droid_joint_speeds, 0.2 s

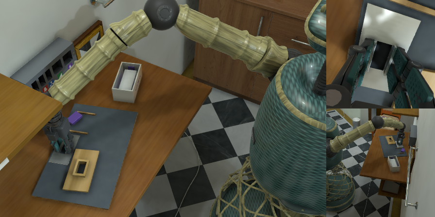R joints 120 2 33 70 -34 -60 133, 896 13 35, 0 0 -100, -99 12 0, 34. Torso joints 505. Camera 468 756 1142, 4 -65 -76, -100 -6 0

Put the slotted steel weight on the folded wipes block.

[0.03, 0.04, 0.09, -0.01, -0.07, -0.09, 0.04, 0.77, 0.003]
